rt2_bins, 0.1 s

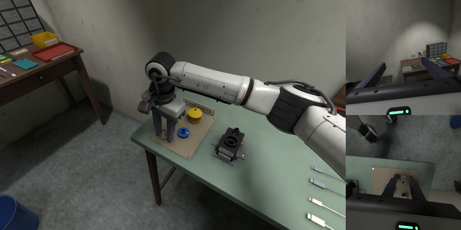R 518 -65 21, 0 0 -100, 75 66 0, 40. L 217 643 468, 76 65 -7, 65 -76 0, 128. Base. Head -12 45. Camera 150 -17 489, 69 -15 -71, -21 -98 0

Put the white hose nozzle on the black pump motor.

0 128 128 128 128 128 127 255 128 128 128 128 128 128 0 128 128 128 128 128
